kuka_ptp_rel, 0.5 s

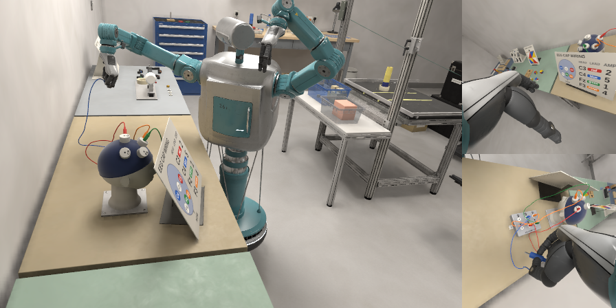R joints -2 108 33 93 110 -89 -49, 442 -497 325, -4 -47 -88, 53 74 -42, 2, tips 18 34 107, 18 56 108, 7 45 63. L joints 141 40 -65 99 96 -115 61, 429 194 512, 0 0 -100, -100 0 0, 96, tips 15 12 123, 21 -106 124, 4 -106 125. Torso joints 219. Base. Camera 1728 463 793, -86 -25 -45, -31 95 8

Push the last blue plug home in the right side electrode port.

R: PTP_REL {A1 -0.50, A2 0.66, A3 0.05, A4 -0.32, A5 0.26, A6 0.15, A7 -0.04}
R: GRIP(0.0)
L: PTP_REL {A1 -0.09, A2 0.09, A3 -0.02, A4 -0.06, A5 -0.07, A6 0.06, A7 -0.15}
SET_base({forward 46.5, left 24.3, turn_left 1.27})
